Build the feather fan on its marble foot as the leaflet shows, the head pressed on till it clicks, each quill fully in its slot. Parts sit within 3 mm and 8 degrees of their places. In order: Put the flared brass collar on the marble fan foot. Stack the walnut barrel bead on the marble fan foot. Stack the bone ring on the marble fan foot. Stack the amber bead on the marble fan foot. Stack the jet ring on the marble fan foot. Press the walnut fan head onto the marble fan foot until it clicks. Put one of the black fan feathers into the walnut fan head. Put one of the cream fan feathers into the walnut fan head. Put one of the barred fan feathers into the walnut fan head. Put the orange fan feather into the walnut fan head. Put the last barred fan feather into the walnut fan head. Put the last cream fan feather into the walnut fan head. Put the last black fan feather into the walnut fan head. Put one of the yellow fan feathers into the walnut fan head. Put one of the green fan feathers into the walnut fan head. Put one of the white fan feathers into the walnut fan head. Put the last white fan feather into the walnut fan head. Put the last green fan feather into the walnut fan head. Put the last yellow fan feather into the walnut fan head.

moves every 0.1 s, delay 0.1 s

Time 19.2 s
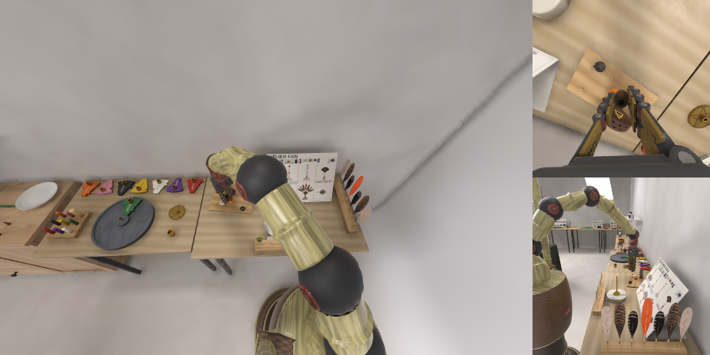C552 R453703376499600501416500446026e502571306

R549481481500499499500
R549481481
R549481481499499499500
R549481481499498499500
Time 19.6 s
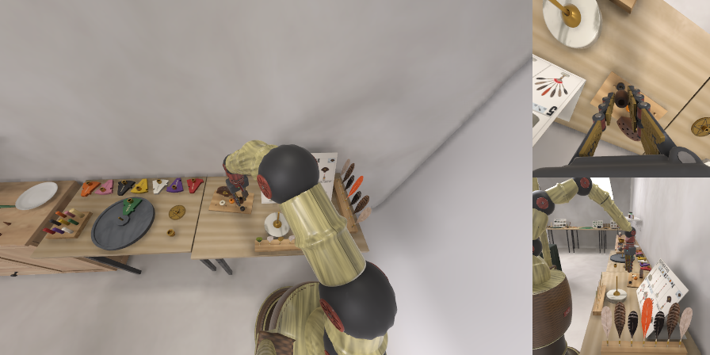C552 R473696369499600501416500445026e515558298

R549481481
R549481481
R549481481499499499500
R548481481
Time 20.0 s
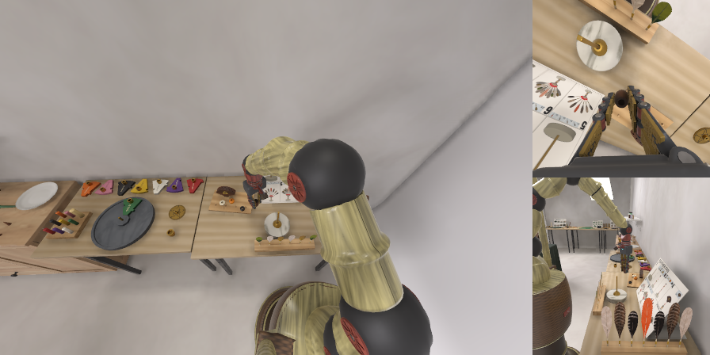C552 R493689361499600501417500443026e526548289

R546482482
R542484484500499499500
R531488488
R521492492
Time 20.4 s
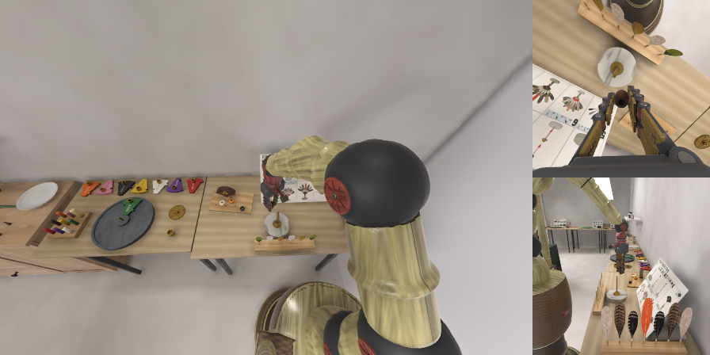C552 R509683355499600501418500442026e535542281

R510495497
hold
hold
hold
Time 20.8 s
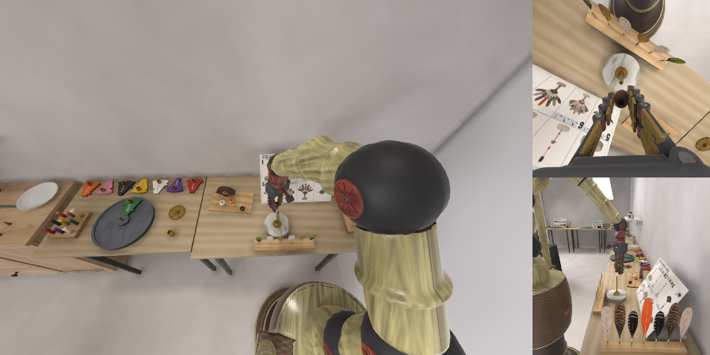C552 R512682354500600501418501442026e536542280

hold
R502498498
hold
hold
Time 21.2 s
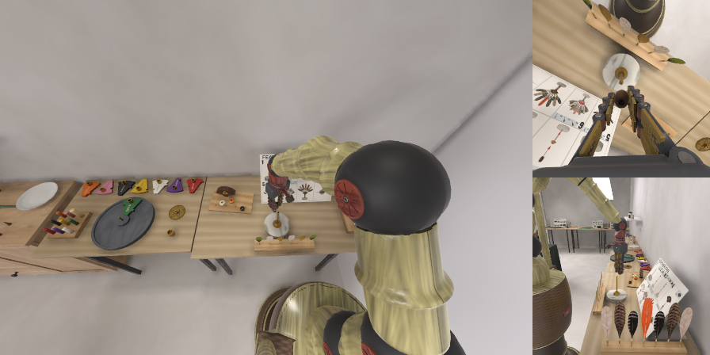C552 R512682354500600501418500442026e536542280

hold
R505499492
R510500486
R510501486500500500500
R507502491
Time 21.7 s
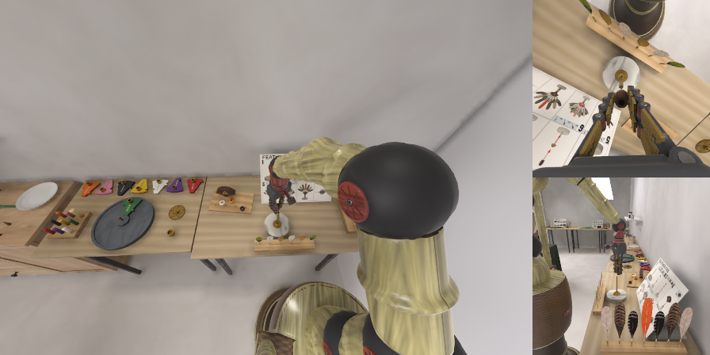C552 R515682351500600501418500442026e538541277

R504506496
R502508498
R501510499
R501514498
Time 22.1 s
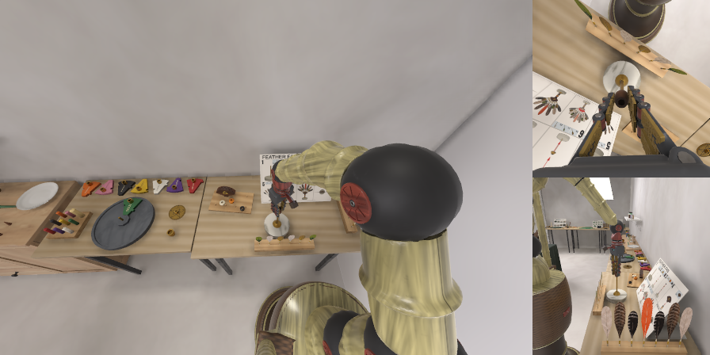C552 R516686350500600500418500442026e537542279

R501522498e494510520
R501531498500500500500e492514525
R501537499e491519529
R501539499e491522528
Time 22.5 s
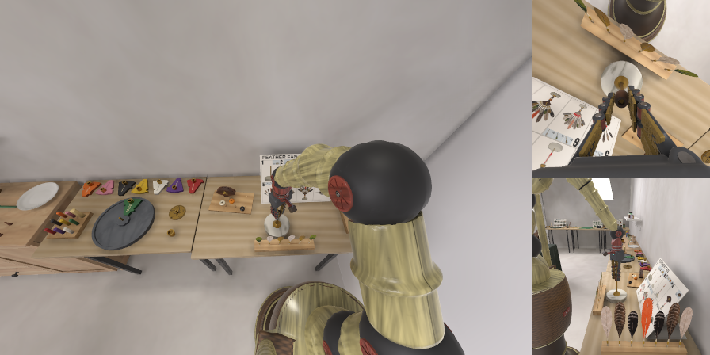C552 R515697350500600500418500442026e535548288

R501534499e492520524
R501528498e494517521
R501519498
R501512499
